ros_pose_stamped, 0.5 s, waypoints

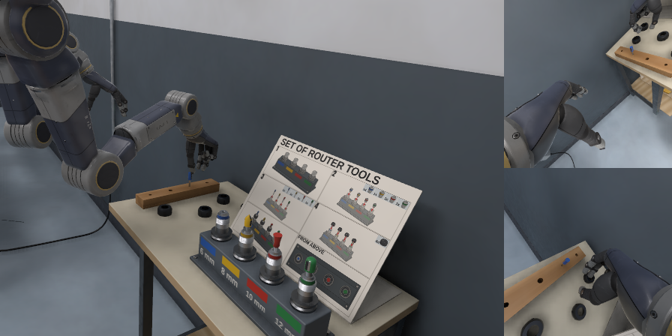R 545 7 121, -1 -1 -100, 91 42 -1, 26, tips 15 26 124, 24 67 125, 6 67 126, -10 40 66, -21 39 60. L 383 340 219, 0 0 -100, -98 19 0, 96, tips 15 12 123, 21 -106 124, 4 -106 125, -13 -107 122, -28 -104 102. Base. Camera -28 -929 529, 61 72 -34, 78 -61 11
right_pose: {position: {x: 0.5451, y: 0.0074, z: 0.1212}, orientation: {x: -0.538, y: -0.843, z: 0.004, w: 0.000}}
right_gripper: {position: 0.0263}
right_thumb: {thumb_x: 0.0146, thumb_y: 0.0261, thumb_z: 0.1241}
right_index: {index_x: 0.0237, index_y: 0.0674, index_z: 0.1252}
right_middle: {middle_x: 0.0065, middle_y: 0.0674, middle_z: 0.1255}
right_ring: {ring_x: -0.0097, ring_y: 0.0403, ring_z: 0.0663}
right_little: {little_x: -0.0215, little_y: 0.0391, little_z: 0.0602}
left_pose: {position: {x: 0.3834, y: 0.3400, z: 0.2188}, orientation: {x: 0.636, y: -0.772, z: 0.001, w: 0.001}}
left_gripper: {position: 0.0960}
left_thumb: {thumb_x: 0.0150, thumb_y: 0.0120, thumb_z: 0.1231}
left_index: {index_x: 0.0211, index_y: -0.1057, index_z: 0.1242}
left_middle: {middle_x: 0.0040, middle_y: -0.1062, middle_z: 0.1253}
left_ring: {ring_x: -0.0126, ring_y: -0.1069, ring_z: 0.1215}
left_little: {little_x: -0.0281, little_y: -0.1044, little_z: 0.1022}
base: {forward: 0.0000, left: 0.0000, turn_left: 0.000}

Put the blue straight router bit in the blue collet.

right_pose: {position: {x: 0.5601, y: 0.0723, z: 0.1013}, orientation: {x: -0.500, y: -0.866, z: 0.001, w: 0.000}}
right_gripper: {position: 0.0261}
right_thumb: {thumb_x: 0.0146, thumb_y: 0.0263, thumb_z: 0.1245}
right_index: {index_x: 0.0237, index_y: 0.0676, index_z: 0.1252}
right_middle: {middle_x: 0.0065, middle_y: 0.0676, middle_z: 0.1256}
right_ring: {ring_x: -0.0097, ring_y: 0.0403, ring_z: 0.0664}
right_little: {little_x: -0.0213, little_y: 0.0391, little_z: 0.0602}
left_pose: {position: {x: 0.3834, y: 0.3402, z: 0.2187}, orientation: {x: 0.636, y: -0.772, z: 0.001, w: 0.001}}
base: {forward: 0.0001, left: 0.0000, turn_left: 0.000}
